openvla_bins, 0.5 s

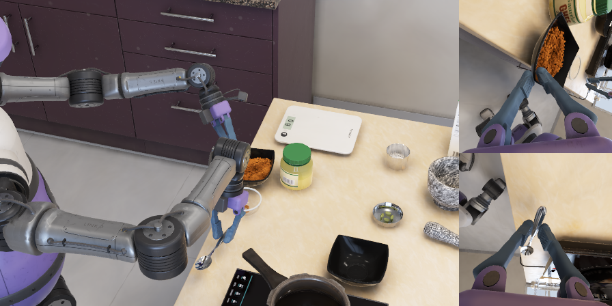R -14 189 1713, -9 89 45, 87 29 -40, 11. L 8 -16 1976, 40 92 3, 38 -14 -92, 6. Camera 1326, -4 -76 -65

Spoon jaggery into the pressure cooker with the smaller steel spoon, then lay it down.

129 153 153 125 128 132 13 128 128 128 128 128 128 0
